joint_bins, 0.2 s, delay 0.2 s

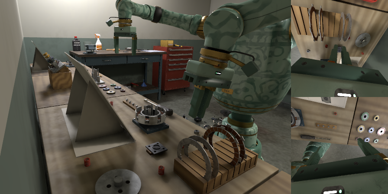R joints 123 58 -112 92 -112 109 -25, 501 -367 261, 0 0 -100, 36 -93 1, 110. L joints 117 36 -125 88 122 -68 -30, 574 220 164, 18 -8 -98, 98 -7 19, 13. Torso joints 331. Base. Camera 907 526 342, -49 -82 -31, -86 51 2

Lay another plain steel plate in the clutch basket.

128 128 128 128 128 128 128 255 126 126 129 122 132 123 127 30 128 128 128 128
